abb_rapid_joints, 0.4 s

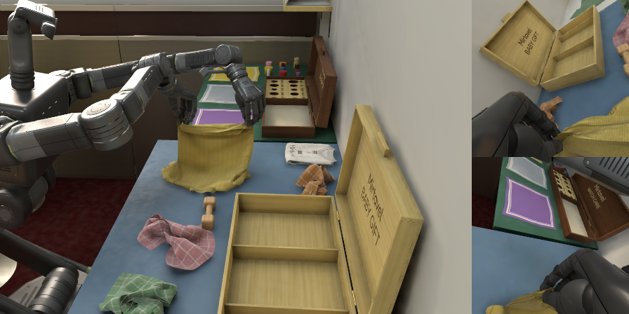R joints 113 9 -83 91 -93 68 -151, 475 128 979, -1 -5 -100, 56 83 -4, 0, tips 13 46 124, 23 56 127, 1 52 127, -12 47 122, -27 49 109. L joints 105 27 -78 56 105 -64 -34, 695 125 980, 15 -8 -99, -51 85 -14, 0, tips 17 -36 125, 21 -51 126, 5 -49 126, -12 -47 122, -27 -49 109. Torso joints 180. Base. Camera 742 -1209 1561, -6 88 -47, 100 6 -1
T_ROB_R: MoveAbsJ [113.5,8.8,-83.4,90.5,-93.3,68.1,-150.8], vmax, fine, tool0;
T_ROB_R: g_MoveTo 0.0;
T_ROB_R: Set_thumb [13.2,46.0,123.9];
T_ROB_R: Set_index [22.5,55.9,126.6];
T_ROB_R: Set_middle [0.9,51.8,127.0];
T_ROB_R: Set_ring [-12.4,47.3,122.0];
T_ROB_R: Set_little [-27.2,48.9,109.3];
T_ROB_L: MoveAbsJ [105.3,27.4,-78.2,55.9,105.4,-63.5,-33.8], vmax, fine, tool0;
T_ROB_L: g_MoveTo 0.0;
T_ROB_L: Set_thumb [16.7,-36.3,124.7];
T_ROB_L: Set_index [21.0,-51.0,125.8];
T_ROB_L: Set_middle [4.6,-48.6,125.8];
T_ROB_L: Set_ring [-12.4,-46.8,121.9];
T_ROB_L: Set_little [-27.2,-49.3,109.3];
Set_torso [180.3];
Set_base [0.0,0.0,0.0];

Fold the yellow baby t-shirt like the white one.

T_ROB_R: MoveAbsJ [113.0,8.3,-83.8,90.1,-93.8,67.6,-150.8], vmax, fine, tool0;
T_ROB_R: g_MoveTo 0.6;
T_ROB_R: Set_thumb [19.0,76.3,108.1];
T_ROB_R: Set_index [19.2,34.9,117.2];
T_ROB_R: Set_middle [5.3,39.0,119.5];
T_ROB_R: Set_ring [-12.4,47.2,122.0];
T_ROB_R: Set_little [-27.1,48.9,109.3];
T_ROB_L: MoveAbsJ [105.1,27.3,-78.6,54.8,106.2,-63.3,-35.0], vmax, fine, tool0;
T_ROB_L: Set_thumb [19.8,-70.8,107.9];
T_ROB_L: Set_index [19.1,-32.3,116.6];
T_ROB_L: Set_middle [4.9,-38.1,119.9];
T_ROB_L: Set_ring [-12.4,-46.7,121.9];
T_ROB_L: Set_little [-27.1,-49.2,109.3];
Set_base [-0.1,-0.2,0.0];
